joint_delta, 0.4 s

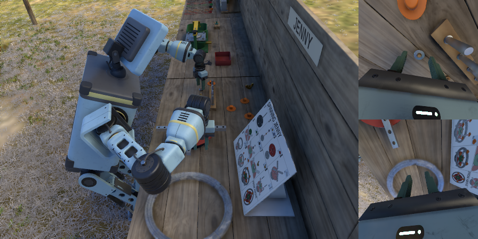R joints 138 69 -95 122 -75 99 -22, 402 -327 1047, 0 -1 -100, 97 -25 0, 34. L joints 127 51 -117 80 101 -73 41, 571 389 886, 0 -1 -100, 26 -96 1, 56. Torso joints 412. Base. Camera 239 -1089 1811, 9 78 -62, 98 -18 -8

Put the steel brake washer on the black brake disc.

R501500501500501501501500 L503489473497511525500484 B500500500
